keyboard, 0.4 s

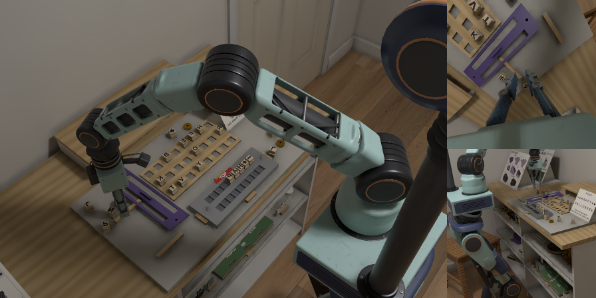R -277 998 681, 0 100 -1, 38 -1 -93, 24. Base. Camera 1095, -1 76 66, 100 2 0

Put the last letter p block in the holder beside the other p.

> a41 f13 s19 e4
